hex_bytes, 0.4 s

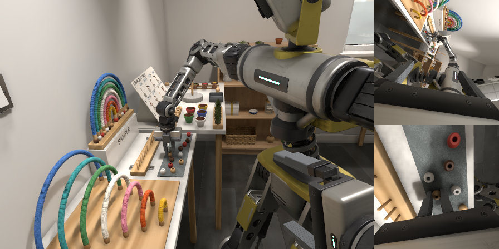R -104 566 936, 0 100 0, 99 0 -12, 19. L 141 258 295, -27 25 93, -15 -96 22, 110. Base. Camera 587, -2 42 91, 100 5 0

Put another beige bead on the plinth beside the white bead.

8AB779546800800800E07800800800800800800000800800800
